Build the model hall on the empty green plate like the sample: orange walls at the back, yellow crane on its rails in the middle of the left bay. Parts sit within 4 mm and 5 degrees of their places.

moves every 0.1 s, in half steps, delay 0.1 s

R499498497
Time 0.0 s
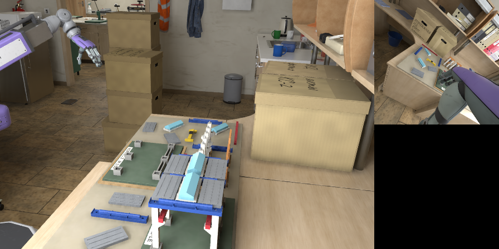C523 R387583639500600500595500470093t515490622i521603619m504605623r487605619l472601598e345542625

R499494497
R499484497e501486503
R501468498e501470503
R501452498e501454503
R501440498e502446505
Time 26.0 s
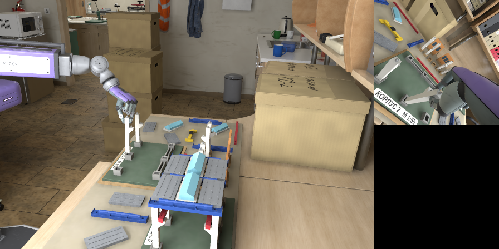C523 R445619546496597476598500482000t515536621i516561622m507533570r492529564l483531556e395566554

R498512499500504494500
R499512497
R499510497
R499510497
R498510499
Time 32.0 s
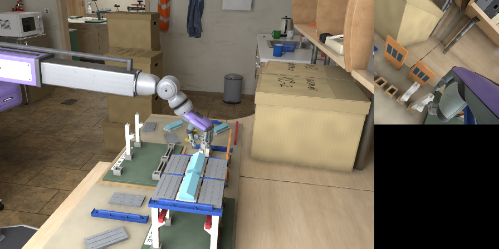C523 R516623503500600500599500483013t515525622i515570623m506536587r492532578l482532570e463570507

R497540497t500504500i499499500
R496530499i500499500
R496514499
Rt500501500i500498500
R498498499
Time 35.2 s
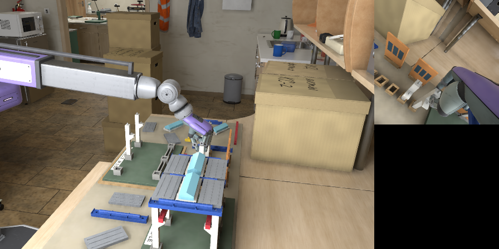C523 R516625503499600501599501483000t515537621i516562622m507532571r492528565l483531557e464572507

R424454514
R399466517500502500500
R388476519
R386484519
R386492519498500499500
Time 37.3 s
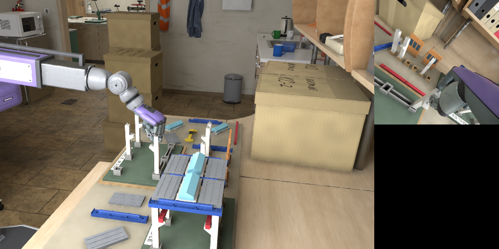C523 R477621510501600501598499480000t515537621i516562622m507533570r492529564l483531556e423569514

R496510499
R496510499
R498510499
R498510499
R498510499
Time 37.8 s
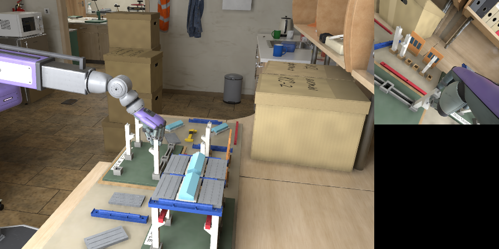C523 R477624510501600501598499480000t515537621i516562622m507533570r492529564l483531556e423572514

R498510499
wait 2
Rt502513495i502487497
Rt501506498i501494499r500500499
Rt500499500i500500499r500501500
Ri500501500r499500500
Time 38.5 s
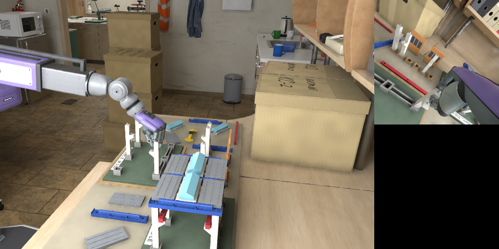C523 R477626510501600501598499480000t515536621i516562622m507533570r493529564l483531556e423573514

Ri500501500r499500500
Rt500500499i500501500r500500499
Rt500498500i499502500r500500499
Rt500493500i499506500m500500503r500500502l500500502
Rt500492500i499506500m500502506r499501507l500499505
Rt500494500i500504500m500501508r499501506l499501507
Ri500501500m500502511l500500507
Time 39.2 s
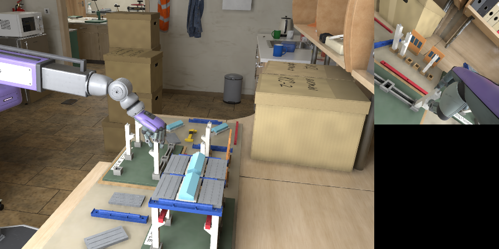C523 R477627510501600501598499480008t515528621i515569623m507534574r492529569l483530560e423573514

R498480499t500499501m500501507r500501503l500502508
R499458497t500498501i500501501m500501503r500501503l500501504
R511436500m500501503r500501503l500501503
R528428500r500501503l500501502
R558438505500498500500m500501503l500501502
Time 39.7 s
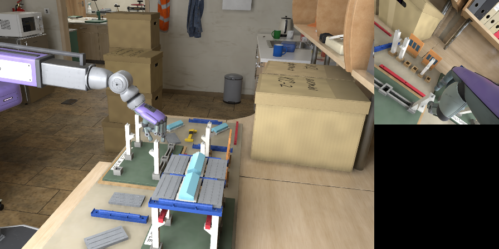C523 R478619510501600501598499480013t515525622i515570623m507535583r492531575l482531567e424568514

R589454508499498502500m499501503l500501502
R611476512r500500501l500501502
R619494513498498499500r500500501
R617514514498498499500m500500501
R614530516498498499500
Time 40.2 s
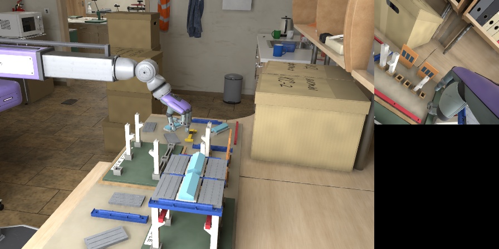C523 R501612513500600501598500482013t515525622i515571623m506536586r492532577l481533570e445560516

R591542513l501500501
R562546511
R532540506
R512530502
R500518500
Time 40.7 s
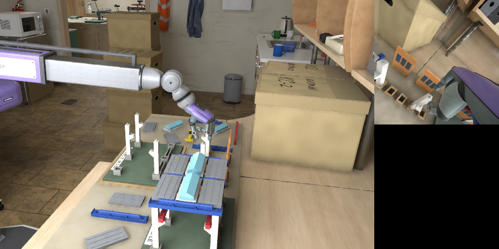C523 R519621515500600500598500482013t515525622i515571623m506536587r492532578l482533570e465568518

hold
R496498499500498500500
hold
hold
hold
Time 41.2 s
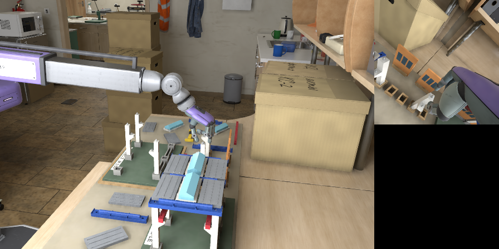C523 R519623515500600500599500483013t515525622i515571623m506536587r492532578l482532570e466570518

R499516497
R497534497t500502500i500496500
R497540497t500504499i500494499
R497530497t501509498i501489499m500499498r500499498l501499499
R499514497t500501500i500499500m500501500r499499500l500500501
R498504499t501504499i501496500m500500499r500499499l501500500
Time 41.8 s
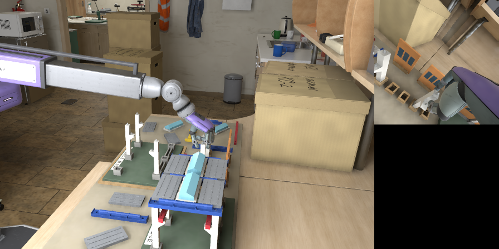C523 R519630515500600500599500483006t515529621i515564622m506536587r492532578l482532570e466576518

Rt499498501i499504501m500501501r500500501l500501501
Rt500500501i500499500
Rt499502501i500496500
Rt500505500
Rt500506500i501495499
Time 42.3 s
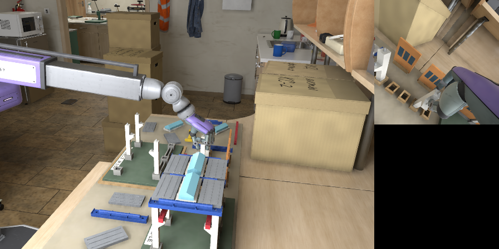C523 R519630515500600500599500483003t515531622i516561622m506537587r492531578l482533570e466577518

Rt500502500i500499500
Rt501507497i501492498m500499498r500500498l501499499
Rt502513495i502486496m500498496r500499496l501499496
Rt502516493i503482494l502499496
Rt502516494i503484495m500498496r500499496l502499496
Rm501498496r500499496l502500496
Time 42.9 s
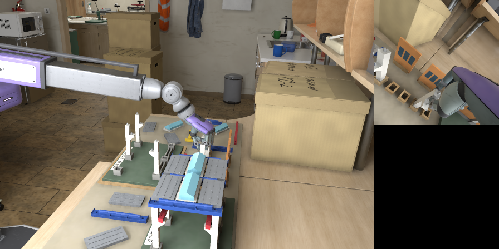C523 R519630515500600500599500483000t515533622i516559622m506535584r492531575l482532567e466577518

Rm501498496r500499496l501499496
Rm501499496r500499496l501499496
Rm500499496r500499496l501499496
Rm500499496r500499496
Rm500499496r500499496l500500498
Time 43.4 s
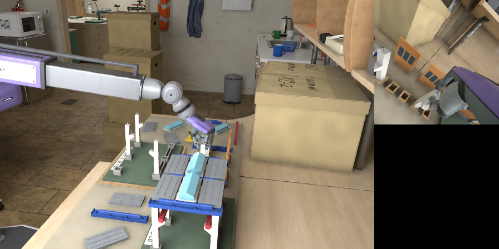C523 R519630515500600500599500483000t515533622i517559622m507533578r492529570l484530561e466577518

R496494499m500499496r500499496l500500498
R496492499
R498488499t503516494m500500497r500500496l500501499
R499480497
R499468497
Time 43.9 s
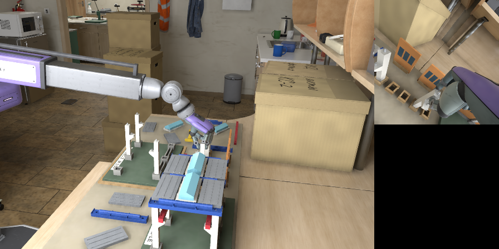C523 R519630515500600500599500483000t515533622i517559622m507532573r492528566l483530558e466576518

R496458505m500501498r499501498
R491450518
R480452542
R470458568
R460468589
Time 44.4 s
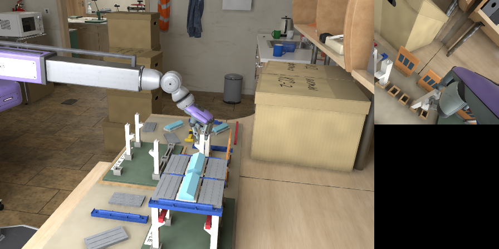C523 R517621518500600500599500483000t515533622i517559622m507533570r492529565l483531557e464568521

R451478601
R446482602
R444486601
R441488599
R437490598502502501500
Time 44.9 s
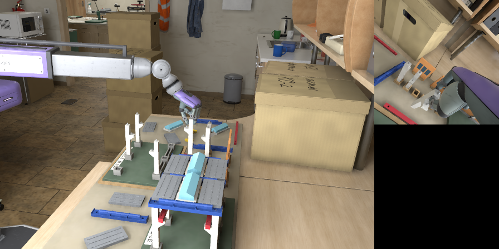C523 R507616541500600500599500483000t515533622i517559622m507533570r492529565l483531557e453564541

R434494595
R434498590
R439504577500500500500
R450510558
R467514537
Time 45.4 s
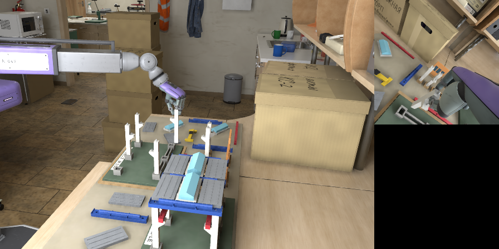C523 R492615564500600500598500482000t515533622i517559622m507533570r492529565l483531557e439564560

R482516519
R492514505
Rt504516494r500500498l501500500
hold
hold
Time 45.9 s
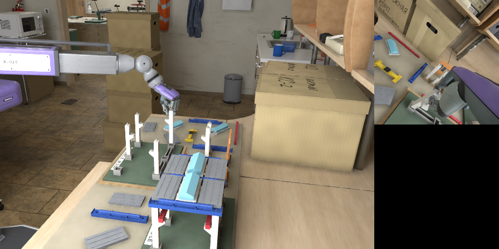C523 R488619569500600500598500482000t515533622i517559622m507533570r492529565l483531557e435567564

hold
R498502499500504500500
R501506498498510499500
R501510498498512499500
R501510498
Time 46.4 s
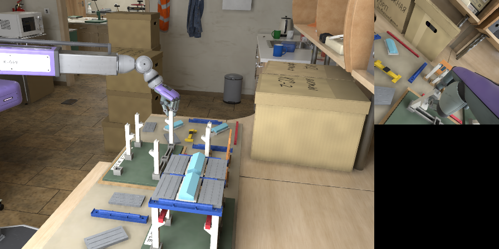C523 R488620569500600500598500480000t517533622i517559622m507533570r492529564l483531556e435567565

R499510497
R497510497
R498498499
R498496499
hold
